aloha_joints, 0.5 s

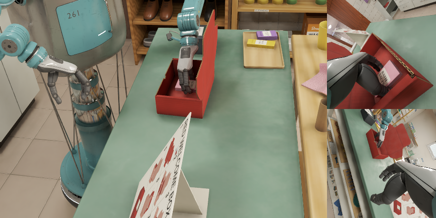R joints 32 61 -20 128 74 -73 -24, 423 -252 1030, 23 -11 -97, 42 91 0, 56, tips 15 11 124, 21 82 125, 4 82 125. L joints 57 52 -76 108 53 -43 0, 474 174 878, 16 8 -98, -55 84 -2, 64, tips 14 -6 125, 21 -86 126, 4 -86 126. Torso joints 349. Base. Camera 1323 -623 1690, -62 49 -62, 66 75 -7
[0.996, 0.916, -1.325, 1.886, 0.922, -0.746, -0.002, 0.67, 0.014, -0.006, 0.125, 0.021, -0.086, 0.126, 0.004, -0.086, 0.126, 0.558, 1.073, -0.354, 2.230, 1.299, -1.269, -0.415, 0.58, 0.015, 0.011, 0.124, 0.021, 0.082, 0.125, 0.004, 0.082, 0.125, 0.349, 0.000, 0.000, 0.000]

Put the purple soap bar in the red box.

[0.995, 0.916, -1.325, 1.885, 0.921, -0.742, -0.002, 1.00, 0.015, 0.013, 0.123, 0.021, -0.105, 0.125, 0.004, -0.106, 0.126, 0.558, 1.074, -0.353, 2.230, 1.299, -1.268, -0.415, 0.59, 0.015, 0.011, 0.124, 0.021, 0.082, 0.125, 0.004, 0.082, 0.125, 0.349, 0.000, 0.000, 0.000]
